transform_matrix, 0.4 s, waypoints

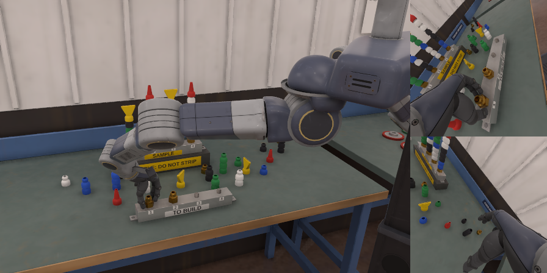R 409 -418 1106, 0 0 -100, 100 0 0, 96, tips 15 -12 123, 24 105 124, 6 106 125, -10 40 66, -21 39 60. L 558 257 906, 1 -1 -100, -22 98 -1, 35, tips 15 -22 125, 24 -71 126, 6 -72 126, -10 -42 57, -22 -41 51. Base. Camera -221 866 1555, 61 -68 -40, -74 -67 2
right matrix: 0.000 1.000 -0.004 0.409 1.000 0.000 0.002 -0.418 0.002 -0.004 -1.000 1.106; gripper: 0.096; thumb: 0.015 -0.012 0.123; index: 0.024 0.105 0.124; middle: 0.006 0.106 0.125; ring: -0.010 0.040 0.066; little: -0.021 0.039 0.060
left matrix: -0.975 -0.220 0.006 0.558 -0.220 0.975 -0.009 0.257 -0.004 -0.010 -1.000 0.906; gripper: 0.035; thumb: 0.015 -0.022 0.125; index: 0.024 -0.071 0.126; middle: 0.006 -0.072 0.126; ring: -0.010 -0.042 0.057; little: -0.022 -0.041 0.051
base: 0.000 0.000 0.000

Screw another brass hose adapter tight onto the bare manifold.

right matrix: -0.001 1.000 -0.002 0.407 1.000 0.001 0.002 -0.417 0.002 -0.002 -1.000 1.107; index: 0.023 0.106 0.124; middle: 0.005 0.106 0.125; ring: -0.010 0.040 0.067
left matrix: -0.529 -0.848 0.018 0.558 -0.848 0.529 -0.012 0.256 0.001 -0.022 -1.000 0.908; gripper: 0.041; thumb: 0.015 -0.018 0.125; index: 0.024 -0.075 0.126; middle: 0.006 -0.075 0.126; ring: -0.010 -0.039 0.064; little: -0.021 -0.039 0.059
base: 0.000 -0.001 0.001
